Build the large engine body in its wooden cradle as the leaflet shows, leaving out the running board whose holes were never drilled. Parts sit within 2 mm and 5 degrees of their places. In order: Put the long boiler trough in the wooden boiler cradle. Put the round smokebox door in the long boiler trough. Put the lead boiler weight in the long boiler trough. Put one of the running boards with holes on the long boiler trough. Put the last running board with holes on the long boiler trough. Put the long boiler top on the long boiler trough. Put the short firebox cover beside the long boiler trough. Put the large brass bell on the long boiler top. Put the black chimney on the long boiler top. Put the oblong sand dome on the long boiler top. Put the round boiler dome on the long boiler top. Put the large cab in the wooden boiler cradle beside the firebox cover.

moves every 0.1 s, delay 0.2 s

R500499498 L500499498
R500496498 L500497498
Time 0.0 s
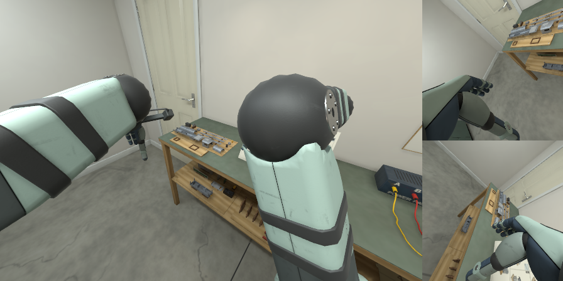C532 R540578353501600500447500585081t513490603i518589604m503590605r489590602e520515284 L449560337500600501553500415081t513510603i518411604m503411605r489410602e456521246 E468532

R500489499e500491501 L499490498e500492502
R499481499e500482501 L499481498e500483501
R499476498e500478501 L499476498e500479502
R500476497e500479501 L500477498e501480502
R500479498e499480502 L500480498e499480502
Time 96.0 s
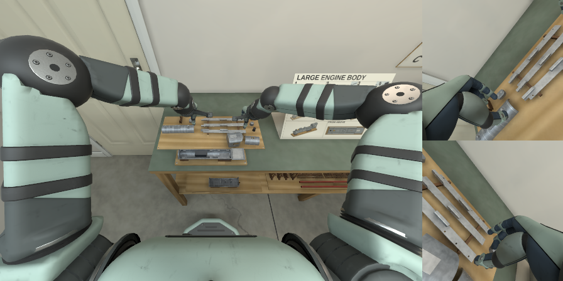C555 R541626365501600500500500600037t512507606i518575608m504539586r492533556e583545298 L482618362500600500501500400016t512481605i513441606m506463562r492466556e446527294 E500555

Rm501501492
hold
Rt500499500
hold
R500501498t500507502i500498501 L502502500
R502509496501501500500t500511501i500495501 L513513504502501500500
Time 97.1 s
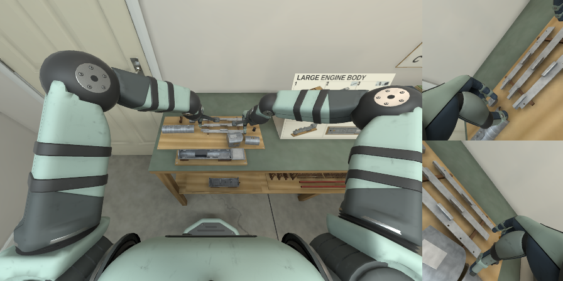C555 R542633365502600501502499600045t512501605i513580605m505537563r492533556e583548300 L489627365500600503499503400016t512481605i513441606m506463562r492466556e453534299 E500555

Rt500506499i500489500 L499517498
Rt500509500i500495500 L499510498
R499499499t500511500i500495500 L499504499
Rt500501500 L499501499
Rt500504500i500492499m500500499r500500499
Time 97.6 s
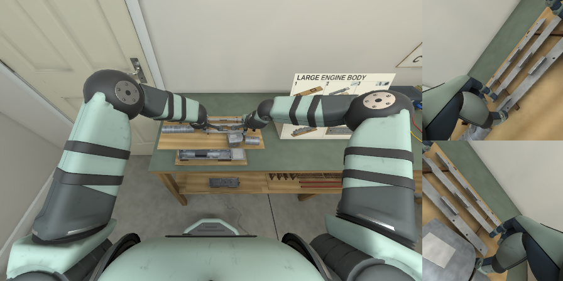C555 R542638364502600501502499600030t513509604i513565605m505537563r492533556e583551301 L493638366500600505498505400016t512481605i513441606m506463562r492466556e458542303 E500555

Rt500499500i500498500m499500500r500501500
Rt500504500i500497500
Rt500505500
hold
Rt500502500i500498500m501500500r500499500
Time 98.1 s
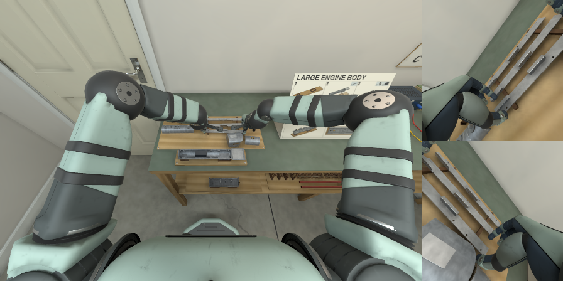C555 R542638364502600501502499600022t513514605i513560605m505537562r492534555e583551301 L493639366500600505498505400016t512481605i513441606m506463562r492466556e458542303 E500555

Rt500506499i500493499m501500499r500500499
Rt500501500i499500500m501500500r500499500
Rt500501500i500502500
hold
hold
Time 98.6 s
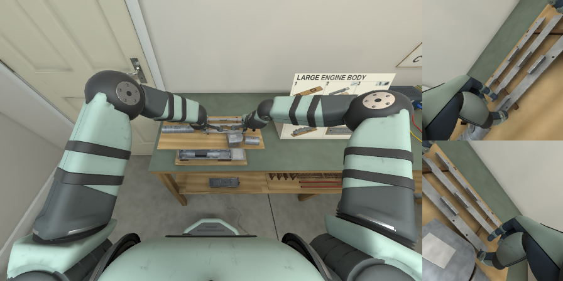C555 R542638364502600501502499600013t513520604i513556605m506537562r492534555e583551301 L493639366500600505498505400016t512481605i513441606m506463562r492466556e457542303 E500555

hold
R500504499m499500500 L500505499
R500509499 L500510499500499499500
R500511499501501500500 L500511499
R499509499 L500509499
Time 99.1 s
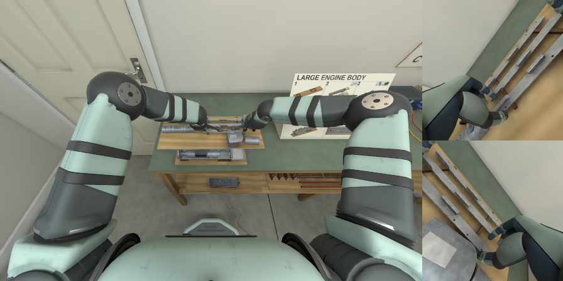C555 R542639364502600501502499600016t513520604i513559605m505537562r492533556e583551301 L493640366500600505498505400016t512481605i513441606m506463562r492466556e458543303 E500555

R499504498500500500500 L500505499
hold
R499499499
hold
hold
